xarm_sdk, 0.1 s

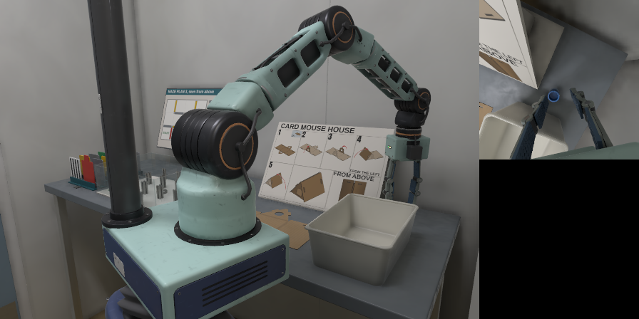R 659 2 85, 2 4 -100, 82 -57 0, 55. Base. Camera -266 -459 427, 59 78 -23, 80 -61 -2
arm.set_servo_cartesian([659.1, 2.1, 85.1, -180.0, -2.4, 55.0])
arm.set_gripper_position(337)
base.move(0.0, 0.0, 0.0)

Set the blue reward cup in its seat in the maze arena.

arm.set_servo_cartesian([641.9, 7.5, 86.1, -179.8, 0.1, 53.0])
